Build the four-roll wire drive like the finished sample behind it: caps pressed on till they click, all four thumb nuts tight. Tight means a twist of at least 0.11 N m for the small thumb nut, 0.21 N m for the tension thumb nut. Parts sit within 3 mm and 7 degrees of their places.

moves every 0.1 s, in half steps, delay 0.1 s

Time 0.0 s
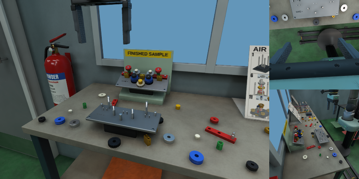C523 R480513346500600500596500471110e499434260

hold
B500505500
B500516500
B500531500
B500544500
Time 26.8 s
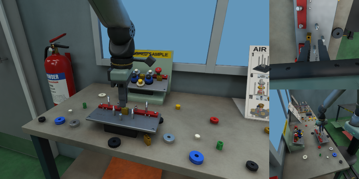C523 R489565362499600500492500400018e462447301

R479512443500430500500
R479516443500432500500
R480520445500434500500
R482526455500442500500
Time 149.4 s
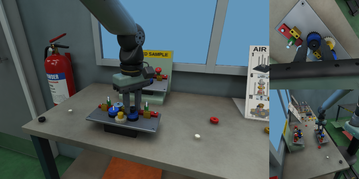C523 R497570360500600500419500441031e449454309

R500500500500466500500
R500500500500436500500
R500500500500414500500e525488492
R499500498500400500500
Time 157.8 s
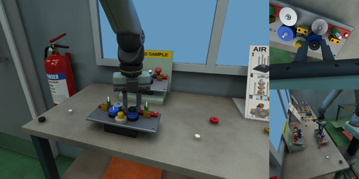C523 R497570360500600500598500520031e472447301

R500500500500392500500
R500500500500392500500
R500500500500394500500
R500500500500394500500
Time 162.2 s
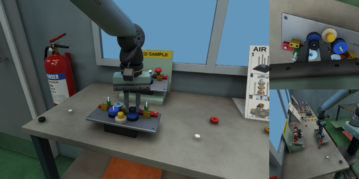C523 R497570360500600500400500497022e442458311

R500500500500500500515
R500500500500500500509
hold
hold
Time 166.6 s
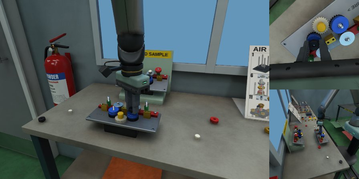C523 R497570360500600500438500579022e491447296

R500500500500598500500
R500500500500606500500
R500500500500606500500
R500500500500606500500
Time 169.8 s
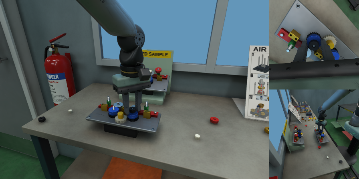C523 R497570359500600500412500452031e447455310

hold
R500492500
R500478500
R492462502500494500500
R482452503500486500500
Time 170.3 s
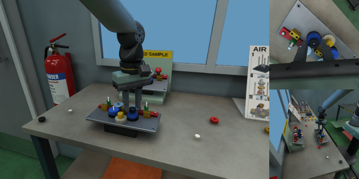C523 R497567359500600500413500451031e447454308

R462464506500472500500
R438490510500454500500
R419510513498440501508
R413516514500434500500
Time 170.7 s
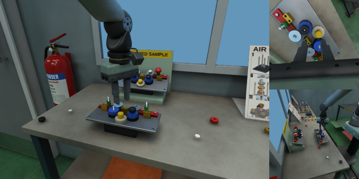C523 R486562361500600500430500429031e445449302

R409518515500432500500
R408520513500432500500
R408520513500432500500
R411518515500434500500e475508500
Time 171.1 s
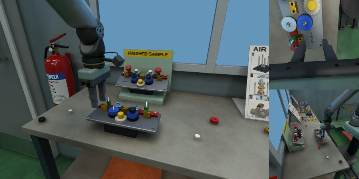C523 R466566364500600500475500403039e441449300

R409520515500434500500
R409520515501432502500
R410518513501432502500
R409520515500432500500
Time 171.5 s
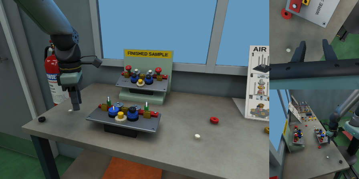C523 R446570367500600500527500404039e436451300

R408520513500432500500
R408520513500432500500
R413518514500434500500
R415518514501438502500
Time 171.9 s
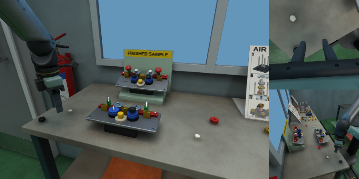C523 R425574370501600500572499431039e431455303

R426516511501446502500
R440512509500456500500
R454508508500468500500
R472506505500480500500
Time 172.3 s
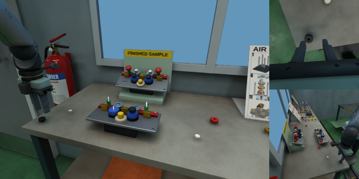C523 R410578373500600500593499464039e427460306

R486504502501488502500
hold
R501500502500500500500
hold
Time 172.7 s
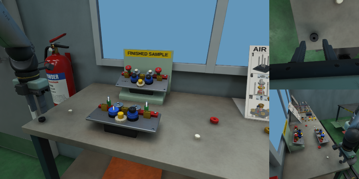C523 R407578373500600500596500471039e426461307

R500500500
R500506500500498500500
R500518500500492500500
R500532500500490500500
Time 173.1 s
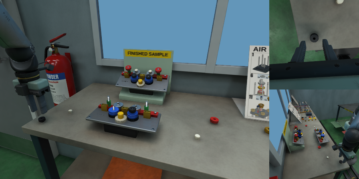C523 R407579373500600500596500472039e426461307

R500542500500490500500
R500538500
R502526499
R500514500
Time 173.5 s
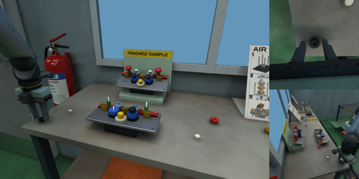C523 R407587373500600500598500478039e425465311

R500506500
R500502500
hold
R500500500500500500481
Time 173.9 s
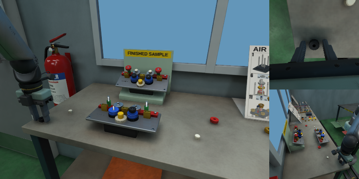C523 R407589373500600500598500478039e425466311

hold
hold
hold
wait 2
R504488499500496500500
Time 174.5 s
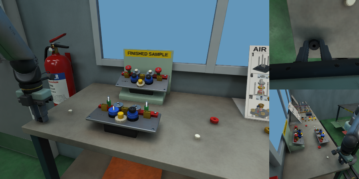C523 R407589373500600500598500478024e425466311

R514474498500490500500
R538462496500474500500e527470485
R560456493500458500500
R574458491500450500500
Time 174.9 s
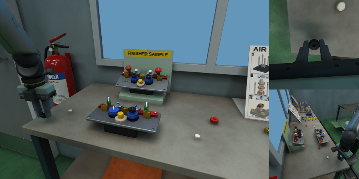C523 R413582372500600500600500493024e428462309

R582464491500444500500
R584468491498442501500
R584466489498442499500
R584466489499442498500
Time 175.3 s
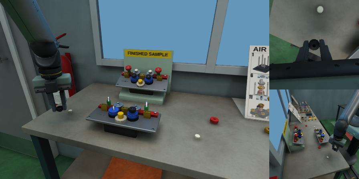C523 R431574370500600500594500535024e443454307

R584466491500442500500
R584468491500444500500
R584468489500444500500
R584468489499442498500
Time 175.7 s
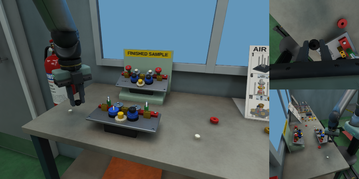C523 R450567368500600500569500572024e456448302

R584468491499442498500
R580468492500444500500
R576470491500446500500
R566478493500454500500
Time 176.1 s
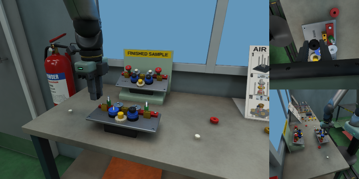C523 R468560366500600500532500595024e467444296

R554486494500462500500
R538494496499474498500
R524502498499484498500
R512506499500490500500
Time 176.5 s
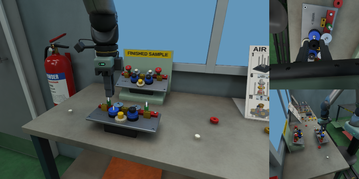C523 R479557365501600500507500600024e474443293

R506506498
hold
hold
hold
R500508500500500500490
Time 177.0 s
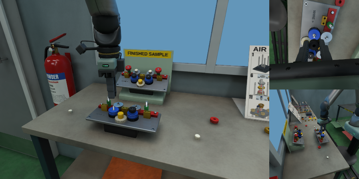C523 R480558365500600500504500600024e475443294

R501520502
R501532502
R498540501
R498534501
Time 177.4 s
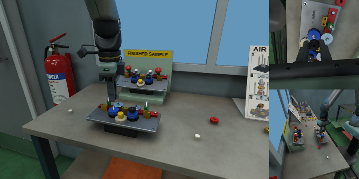C523 R480562365500600500504500600024e475444296

R500526500
R500520500
R500516500
R500508500
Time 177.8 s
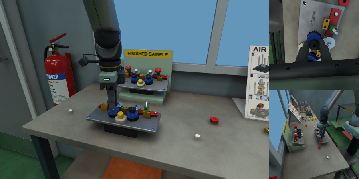C523 R480569365500600500504500600024e476447300

hold
hold
R500504500500514500500
R501504502500532500500
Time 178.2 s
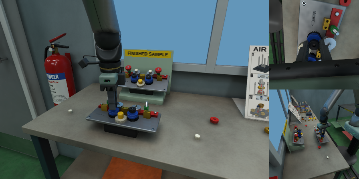C523 R480569365500600500506500600024e476447300

R501504502500564500500e473500507
R501504502500594500500
R501504502500604500500
R501504502500608500500
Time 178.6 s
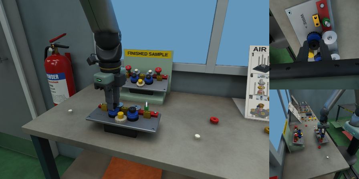C523 R480569365500600500557500582024e471447301

R501504502500608500500
R501504502500608500500
R501504502500608500500
R501504502500608500500
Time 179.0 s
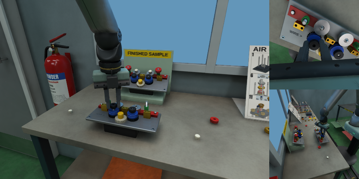C523 R480569365500600500599500514024e465447302

R501504502500608500500
R501504502500608500500
R501504502500608500500e461510510
R502504501500608500500
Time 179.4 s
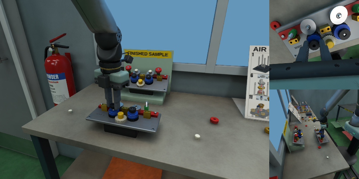C523 R480569365500600500578500437024e458448303

R502504501500608500500
R502504501500608500500
R502504501500608500500
R502504499500608500500
